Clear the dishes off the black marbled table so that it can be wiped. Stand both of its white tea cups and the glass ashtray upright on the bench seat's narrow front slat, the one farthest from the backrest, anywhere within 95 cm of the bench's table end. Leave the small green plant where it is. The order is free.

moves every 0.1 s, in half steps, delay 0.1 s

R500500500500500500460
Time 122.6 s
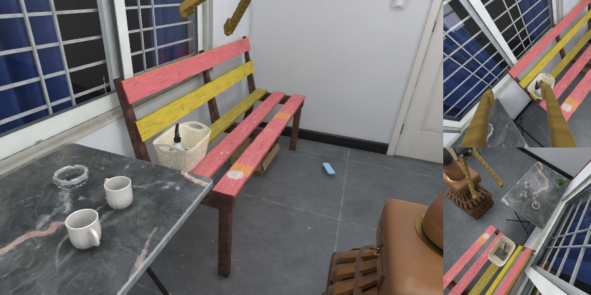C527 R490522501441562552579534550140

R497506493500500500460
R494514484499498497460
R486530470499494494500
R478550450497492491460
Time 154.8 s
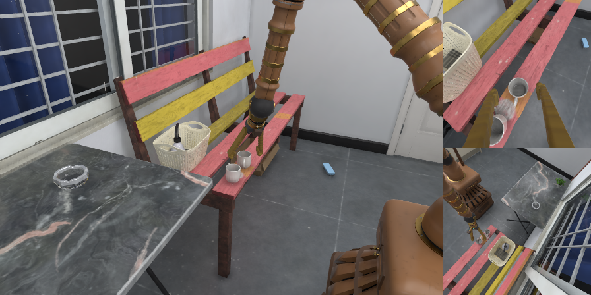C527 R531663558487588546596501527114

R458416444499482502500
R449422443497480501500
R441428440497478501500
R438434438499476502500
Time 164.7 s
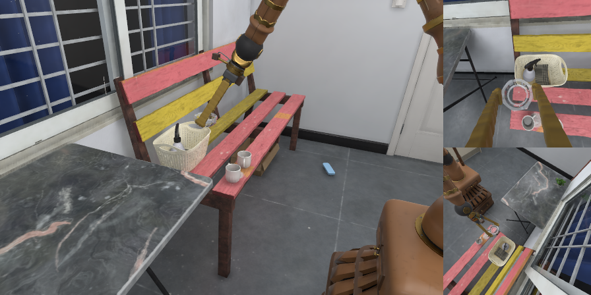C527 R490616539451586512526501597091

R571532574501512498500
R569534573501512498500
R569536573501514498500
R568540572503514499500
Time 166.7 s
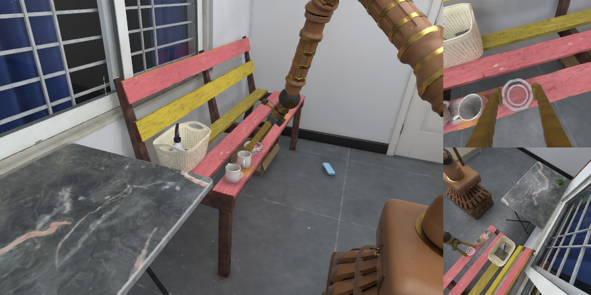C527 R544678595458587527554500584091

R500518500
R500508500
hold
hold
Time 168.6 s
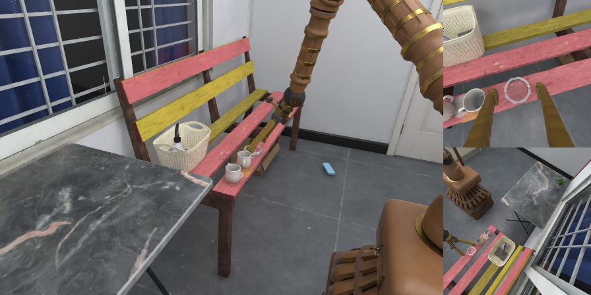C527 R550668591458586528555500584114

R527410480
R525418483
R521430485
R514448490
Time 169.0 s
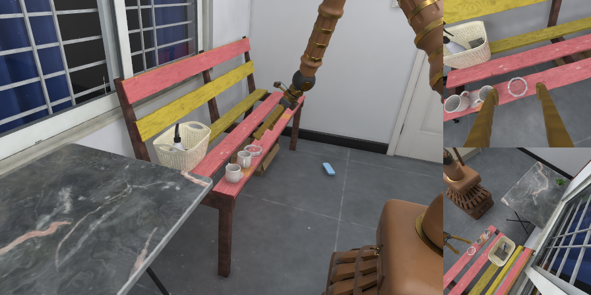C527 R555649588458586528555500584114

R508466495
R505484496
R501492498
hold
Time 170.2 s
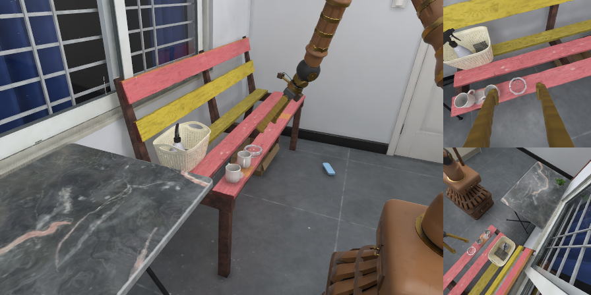C527 R557643587458587527555500584114

hold
hold
hold
hold
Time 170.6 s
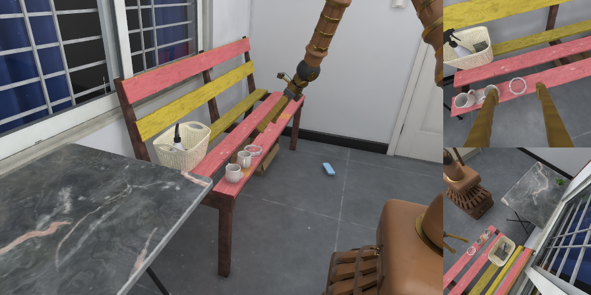C527 R557643587458587527555500584114

done
